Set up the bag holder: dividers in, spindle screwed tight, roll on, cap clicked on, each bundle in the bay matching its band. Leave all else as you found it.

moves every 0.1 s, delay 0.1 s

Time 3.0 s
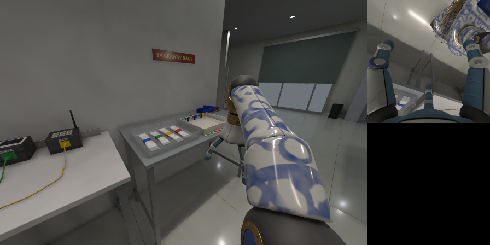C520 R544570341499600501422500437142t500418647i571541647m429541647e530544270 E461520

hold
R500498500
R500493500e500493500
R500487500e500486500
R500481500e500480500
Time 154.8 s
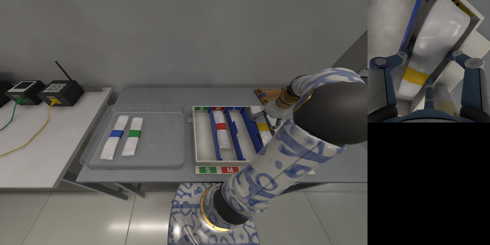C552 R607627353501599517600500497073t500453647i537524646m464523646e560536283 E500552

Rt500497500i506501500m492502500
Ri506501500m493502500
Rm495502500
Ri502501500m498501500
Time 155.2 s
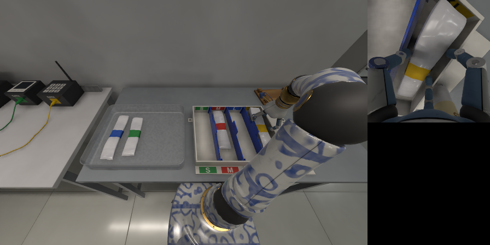C552 R607627353501599517600500497084t500450647i543525646m457525646e560536283 E500552

Rm500500501
R500497500m501500500
R500493501
R500486501t500494500i505503500m495503500
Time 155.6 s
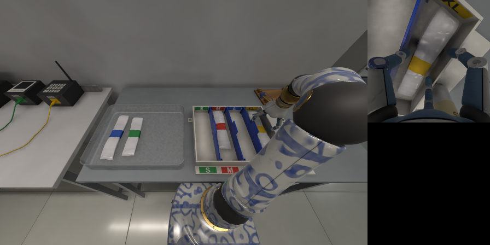C552 R607626353501599517600500497085t500450647i544525646m456525647e560536283 E500552

R500480501t500490500i508505500m491505500
R500471502i507504500
R500461502
R491459501
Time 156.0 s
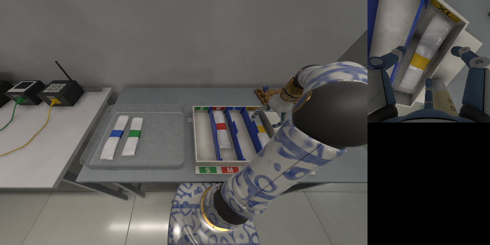C552 R607613354501599517600500497103t500440647i551530647m448530647e558535281 E500552

R474466499
R458479498499500500500
R448491497
R445499497498499500500
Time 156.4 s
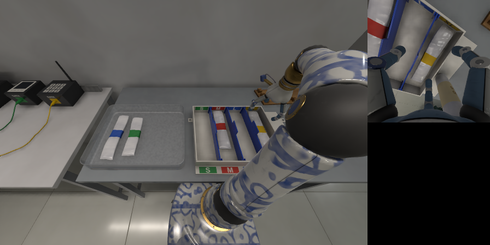C552 R592604353501599517600499497104t500440647i552530647m448530647e549532274 E500552

R444502497
R444502497498500500500
R444502497
R445502497498500501500
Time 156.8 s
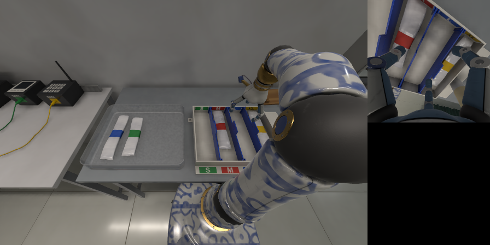C552 R571604352502599515600499498104t500440647i552530647m448530647e542531269 E500552

R445502497
R444502497
R444502497499499500500
R444503497498499500500
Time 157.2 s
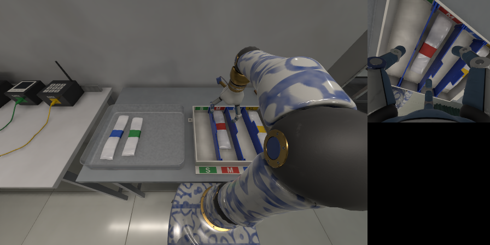C552 R545606351502599513600499498104t500440647i552530647m448530647e536531263 E500552

R445502498
R445502498499500501500
R445502497499500500500
R444502497498500500500
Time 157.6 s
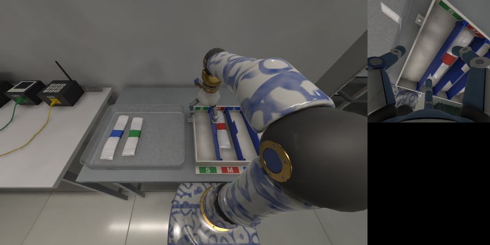C552 R524606350502599511600498498104t500440647i552530647m448530647e535531264 E500552

R444502497
R444502498
R445502497499499501500
R444502497e502505533
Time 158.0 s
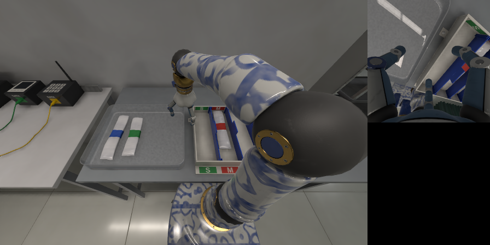C552 R498607349502600509600498499104t500440647i552530647m448530647e535531273 E500552

R444503498499500501500e500508538
R445502498499500501500
R444502497
R444503497499500500500
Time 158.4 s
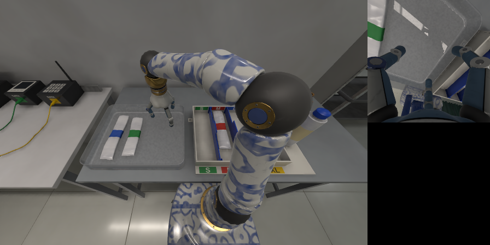C552 R477608348502600507600498499104t500440647i552530647m448530647e535534286 E500552

R444503497
R444505498499500501500
R445508497499499501500
R452515498499499501500
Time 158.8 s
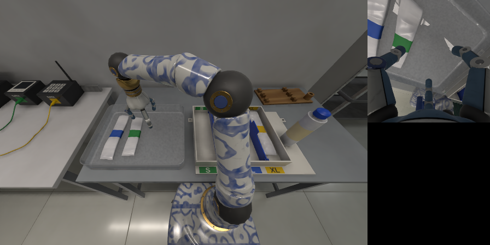C552 R454610347503600505600497499104t500440647i552530647m448530647e524542301 E500552

R462523498e473521519
R476524499500500501500
R490519500
R498512500
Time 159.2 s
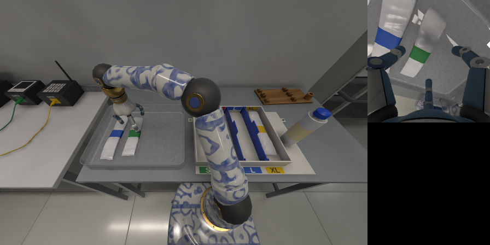C552 R439620346503600504600497499104t500440647i552530647m448530647e511551309 E500552

R501507500
hold
hold
hold
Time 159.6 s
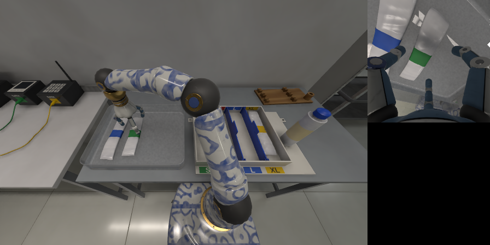C552 R439622346502600504600498499104t500440647i552530647m448530647e512551310 E500552

R500506499500499500500t500502500i498499500m501499500
R500513498t500506500i494496501m506496501
R499520497500498500500t500503500i498499500m502499500
R499524497500498500500t500502500i497499500m503499500
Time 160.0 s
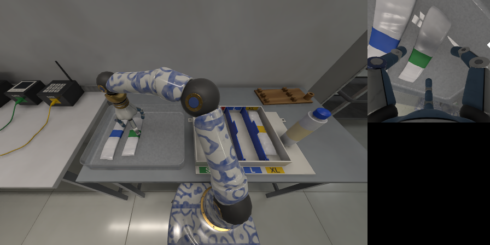C552 R439626345502600504600498501096t500444647i548528647m451528647e511552310 E500552

R499525497500498500500t500504500i494497500m506497500
R500523499t500498500i499500500m501499500
R501517500t500499500i503501500m498501500
R501512500i504502500
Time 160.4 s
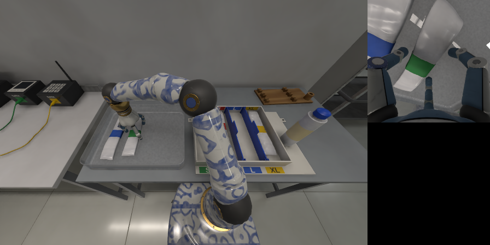C552 R439636345503600504600497503094t500444647i547527647m453527647e510553312 E500552

R500507500
R500504500
R500503500
hold
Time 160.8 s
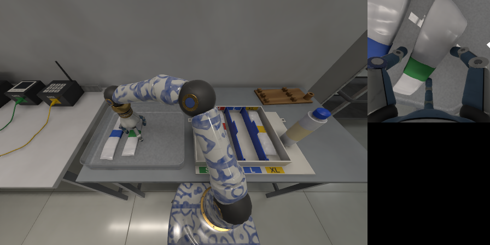C552 R439637345502600504600498503097t500444647i549528647m451528646e510554312 E500552

hold
R500501500t500502500i499499500m502498501
R500499500t500506500i494496500m507496500e502501502
Ri493496500m508495500
R500499500t500505500
Rt500505500i495497500m506496500
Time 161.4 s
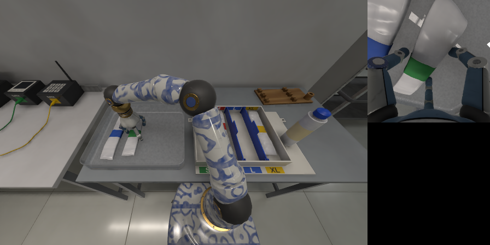C552 R439637345502600504600497503085t500449647i544525647m457525646e510554313 E500552

R500499500500500500500t500507499i494497499m506496499
Rt500507499i494496499m506496499
Rt500503500i497498500m502499500
R500498500m502498500
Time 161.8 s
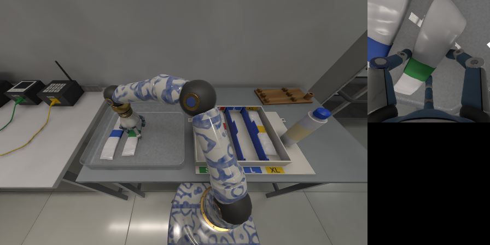C552 R439637345502600504600497503075t500453646i539523646m463522646e511554313 E500552

R500493500t500506499i493495499m506496499
R500486499t500506499
R500475500t500506499m506496499
R501467500t500507499i494495499
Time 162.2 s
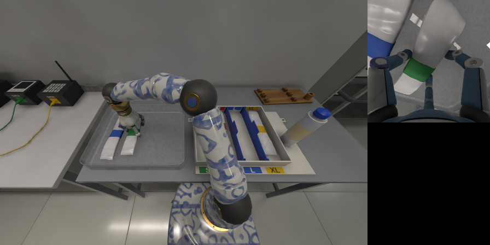C552 R439633345502600504600498503070t500454646i537523646m466520646e511553312 E500552

R501468500m504497500
R500475500i494495499
R499484500
R500491500
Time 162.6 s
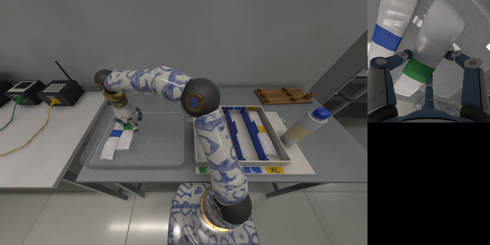C552 R439621345502600504600498503067t500454646i536523646m469519646e511551309 E500552

R501496500t500507499
R500498501
R500499500t500506500i496495500m501498500
Rt500505500i497496500m500499500
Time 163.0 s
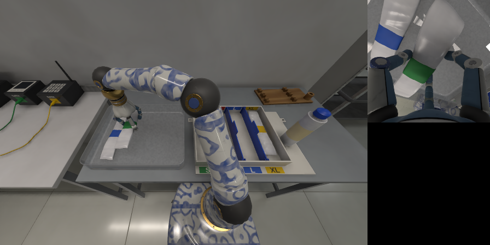C552 R439619345502600504600498503067t500455646i536523646m469519646e511551309 E500552

Rt500504500i498496500m499499500
hold
R500498500t500503500i499496500m498500501
R500493500i499497500
R501485501m499500500
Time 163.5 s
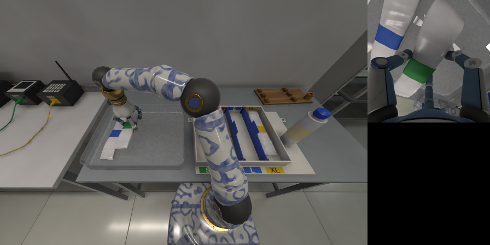C552 R439619345502600504600498503069t500454647i536524647m468520646e511550308 E500552

R507473501t500505499i497496499m501499499
R516464502m501498499e513490494
R531465503500500501500t500506499i496495499m502498499e525484489
R544473504501500501500m501498500e534479482
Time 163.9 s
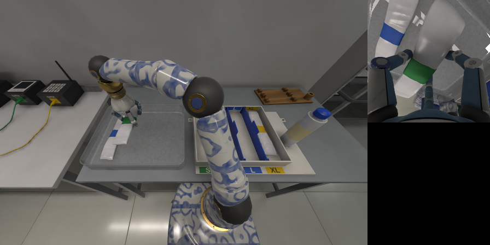C552 R444607345502600504600498503069t500455647i536524647m468520646e517546305 E500552

R552483504502500500500
R555491505502500500500
R556496506502500499500t500505500
R557497505502500499500t500504500i497496500m500499500
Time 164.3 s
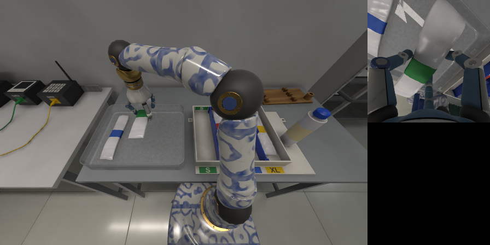C552 R462601347500600507600499503068t500455647i536523647m468520646e528539296 E500552

R557497505502500500500i498496500m499499500
R557497505502500500500
R557498505502500499500t500503499i498497499m499500500
R556498505502500499500
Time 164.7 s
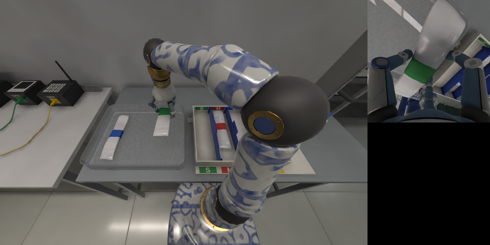C552 R486600349500599510600500503069t500454647i537524647m467520646e535532279 E500552

R556498506502500500500t500504499i497496499m500499500
R556498506502500500500t500507499i494494499m503497499
R556499505503500499500t500508499m504497499
R555502505503500499500i494494499m504497499
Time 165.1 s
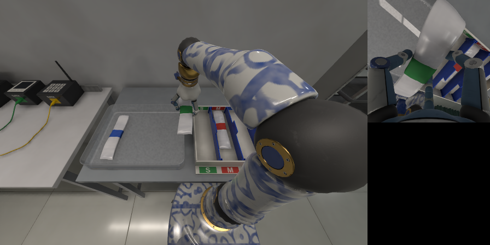C552 R509599352500599514600500503069t500454646i536523647m468520646e535531266 E500552

R547510504t500506500m502498500
R537517503501500500500t500505500i496495499m500499500
R521518502i497496499m499499500
R509514500t500504499i498496499
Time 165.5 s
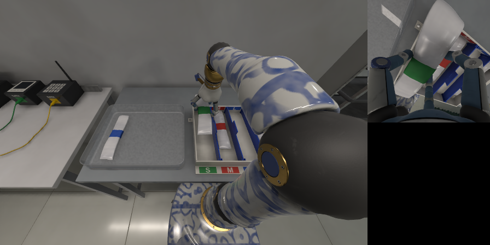C552 R529603353499599517600500503067t500455647i536523647m469519646e534531262 E500552

R502510500i498496500m498500501
R500505500i499496500m498500500
R499502500t500503500
hold
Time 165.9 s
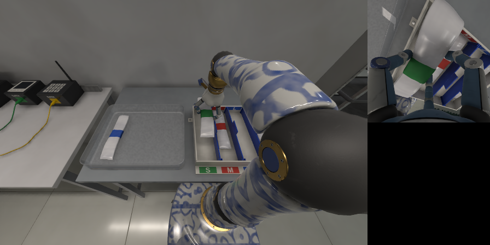C552 R532608353500599517600500503069t500455646i537524647m467520646e535531263 E500552

Rt500505500i496495500m501498500
Rt500507499i493494499m504497499
R500500500t500508499
R500505500t500507499i495494499
R500512500t500505499i496495499m500499500
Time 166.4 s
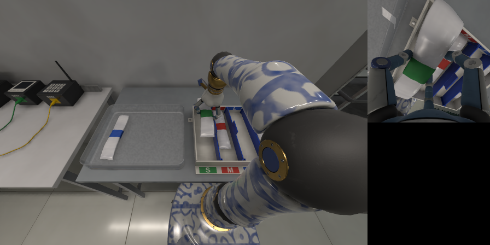C552 R531608353500599517600500503066t500455647i536524647m469519646e535531263 E500552

R500520501i497495499
R500526501t500504500i498496500m498500501
R499526500
R499521500t500503500i499496500
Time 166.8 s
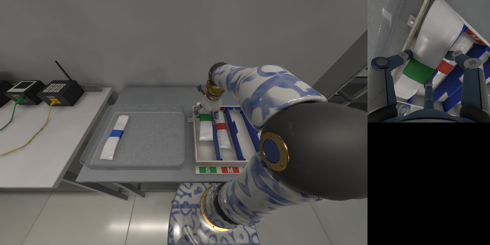C552 R531619354500599517600500503068t500455647i536524647m468519646e536531266 E500552

R499515499m499500500
R499512499m499500500
R499508500
R500504500m499500500
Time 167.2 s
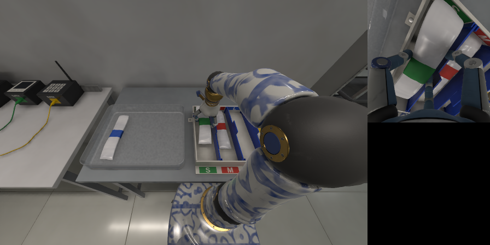C552 R531624354500599517600499503069t500455647i537524647m467520646e537531268 E500552

R500501500
R500500500
Ri499497499
hold
Rm499500500
Rt500501500i500498500m497501500
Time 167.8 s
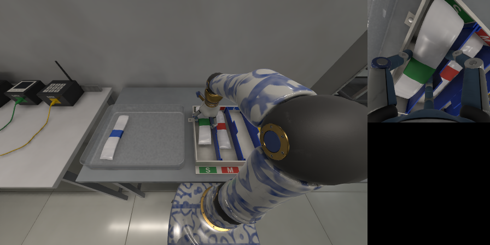C552 R531625354500599517600499503069t500455647i537524647m467520646e537531269 E500552

Rt500498500i503499500m493503500
Rt500496500i505501500m491504500
Ri505501500m492504500
Rt500497499m493503500
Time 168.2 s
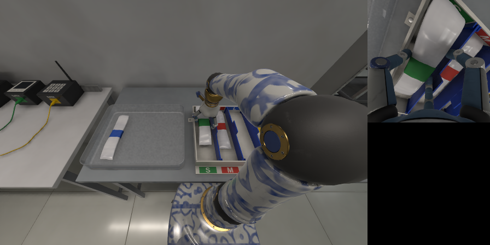C552 R531625354500599517600500503080t500451647i541524647m459523647e537531269 E500552

Rt500499500
Rm496502500
hold
Rm498502500
hold
R501495500m500502500
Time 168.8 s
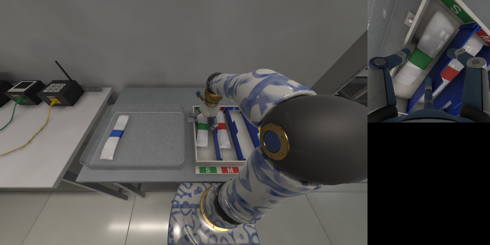C552 R531625354500599517600499503084t500450647i543525647m455524647e537531269 E500552

R500490501t500497500i503502500m497504500
R500484502t500491500i508504500m491508500
R501478502t500490500i509505500m489509499
R501468502
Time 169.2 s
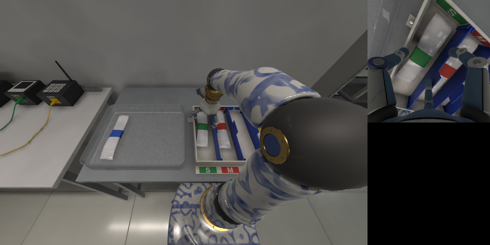C552 R531620354500599517600499503096t500445647i547527647m450529647e537531267 E500552

R498460502m497502499
R485462501m501499500
R469470499499501500500m503498501
R456484499m503498501
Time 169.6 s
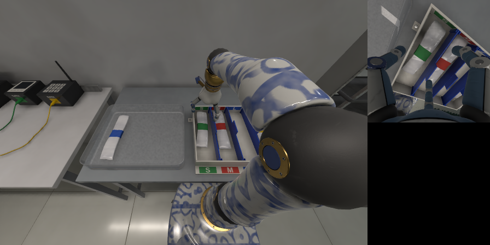C552 R525603354500599517600500503106t500440647i552530647m446532646e535531264 E500552

R449496499498501500500
R446502498498501500500
R446504498498502501500
R446504498
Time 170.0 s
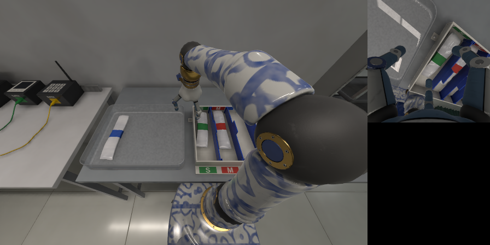C552 R503603354501599514600499500104t500440647i552530647m448531647e536531271 E500552

R446504498499501501500e502505532
R446504497499501501500e500507537
R446504498499501501500
R446504498499501501500
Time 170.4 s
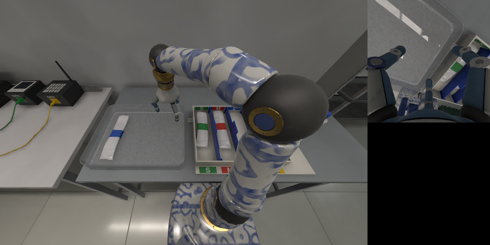C552 R480605353501599512600499499104t500440647i552530647m448531647e535534286 E500552

R445504498498501501500
R446504498498501501500
R446505498499501501500
R446505498499502501500
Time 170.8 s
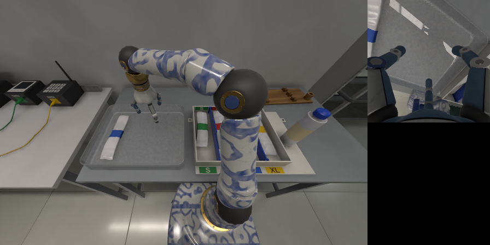C552 R460606352501600510600500497104t500440647i552530647m448531647e528540298 E500552

R445504497
R446505498499501501500e458529521
R446506498499501501500
R447509499498501501500
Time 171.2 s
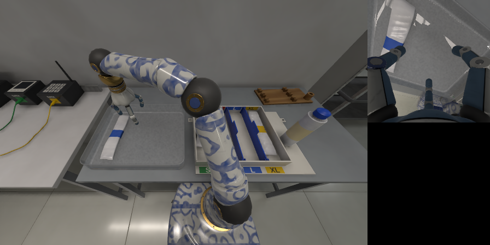C552 R435609351500600507600500495104t500440647i552530647m448531647e507554310 E500552

R450514498498501500500
R460521498499501499500
R472525499499501499500
R486521500
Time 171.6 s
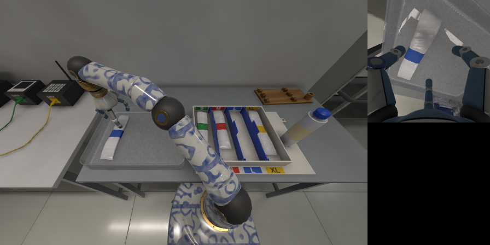C552 R419615350502600505600498493104t500440647i552530647m448531647e491567311 E500552

R495514500500500500500
R500507500500500500500
R500504500
hold
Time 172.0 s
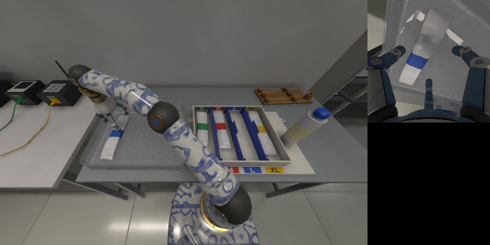C552 R417621350503600504600498493104t500440647i552530647m448531647e486571311 E500552

hold
hold
R500506499i499500500
R500512498t500504500i495497500m505497500
R500519497500501500500t500501500i498499500m501499500
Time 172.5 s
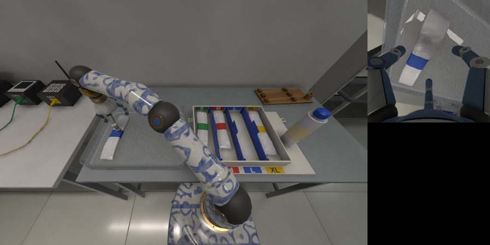C552 R416622350502600504600498493104t500440647i552530647m448531647e487571311 E500552

R499524496t500502500i498499500m502498500
R499525497t500505500i494496500m506496500e504503507
R499523498t500499500i499499500m501499500
R500518500t500499500i502501500m498501500
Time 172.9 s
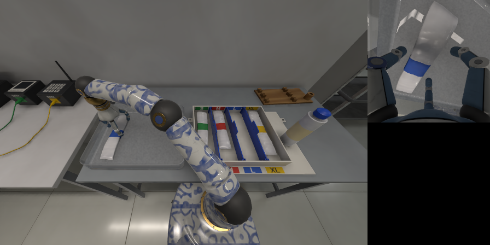C552 R416633349503600504600498492093t500444647i547527647m453527647e489572314 E500552

R500512499
R501507500
R500504500
hold
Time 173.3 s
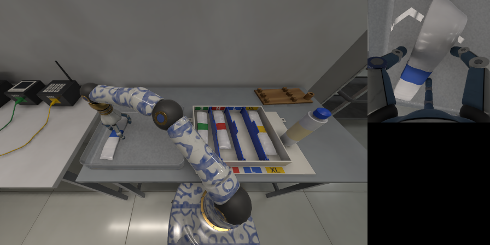C552 R416637349502600504600498492099t500442647i550529647m450528647e489572314 E500552

hold
hold
R500500500t500502500i498499500m502499500
R500499500t500506500i493496500m507496500
Rt500506500
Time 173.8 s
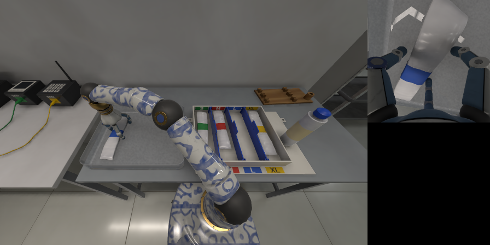C552 R416637349503600503600498492097t500443647i549528647m451528647e489572314 E500552

Rt500506500i494497500m507496500
Rt500505500i495497500m505497500
Rt500504500i496498500m505497500
Rt500506499i494496499m506496499
